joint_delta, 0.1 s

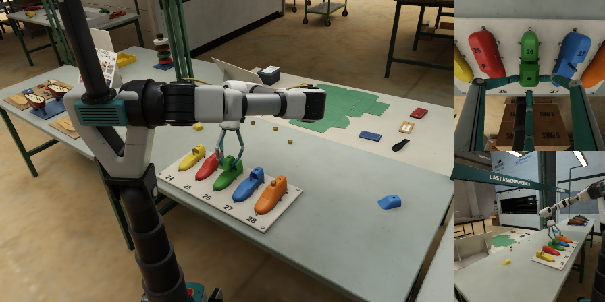R joints 61 65 -80 109 -89 85 11, 332 -230 106, -30 15 -94, -83 -53 17, 39, tips 0 -29 199, 24 15 199, -18 10 198. Torso joints 493. Base. Camera -789 -514 954, 80 19 -57, 17 -98 -10

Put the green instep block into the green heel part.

R496495497494494498492485t500506499i493491498m500500500 B500500500
